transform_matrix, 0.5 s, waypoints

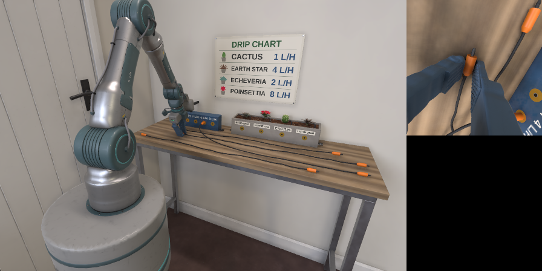R 572 129 13, 33 6 -94, 94 9 33, 16. Base. Camera -310 -525 432, 80 48 -37, 51 -86 -1
matrix: -0.108 0.938 0.329 0.572 0.994 0.093 0.062 0.129 0.027 0.334 -0.942 0.013; gripper: 0.016
base: 0.000 0.000 0.000

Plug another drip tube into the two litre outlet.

matrix: -0.107 0.936 0.335 0.572 0.994 0.089 0.066 0.130 0.032 0.340 -0.940 0.010; gripper: 0.000
base: 0.000 0.001 0.000
